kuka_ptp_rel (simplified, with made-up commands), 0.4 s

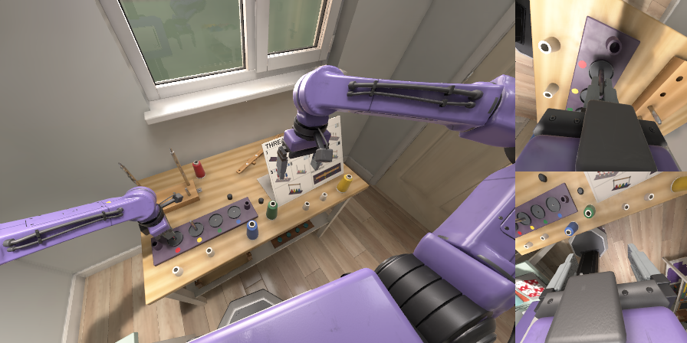R joints 157 56 44 122 -22 -105 84, 390 -230 344, 0 0 -100, 0 -100 0, 94. L joints 109 47 50 113 -68 -72 -170, 450 204 83, 0 0 -100, 94 34 0, 11. Torso joints 745. Base. Camera 124 -24 698, 62 -20 -76, -31 -95 0

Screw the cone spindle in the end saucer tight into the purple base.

L: PTP_REL {A1 0.05, A2 -0.03, A3 -0.05, A4 0.00, A5 0.03, A6 0.03, A7 -0.08}
L: GRIP(22.2)
